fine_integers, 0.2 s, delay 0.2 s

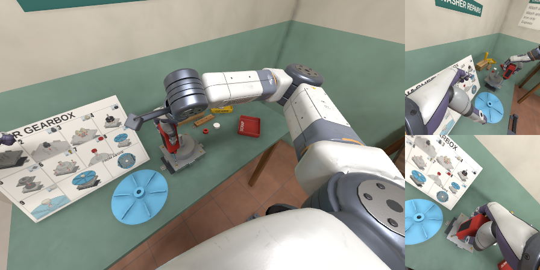R 447 -90 237, -2 1 -100, 98 18 -2, 36, tips 15 21 124, 21 71 125, 5 72 125, -12 69 122, -28 68 109. L 478 279 329, -32 -66 -68, -87 49 -7, 96, tips 15 12 123, 21 -106 124, 4 -106 125, -13 -107 122, -28 -104 102. Base. Head -28 48. Camera 120 -37 595, 59 -31 -74, -47 -88 0
44747,-8999,23741,-20003,-23953,47,3604,1451,2052,12386,2119,7134,12527,465,7178,12513,-1226,6930,12177,-2791,6770,10938,47834,27897,32883,11720,-20871,5962,9600,1512,1214,12300,2111,-10569,12422,400,-10623,12529,-1256,-10689,12155,-2816,-10438,10222,0,0,0,-4893,8398

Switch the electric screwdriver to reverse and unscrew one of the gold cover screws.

44592,-9806,25059,-20009,-23962,40,2133,1618,5357,11279,2069,5226,11954,405,6178,12211,-1156,6383,12046,-2782,6757,10936,47830,27903,32843,11720,-20870,5964,9600,1515,1223,12331,2112,-10566,12423,400,-10620,12530,-1256,-10690,12154,-2816,-10437,10222,2,8,0,-4875,8396
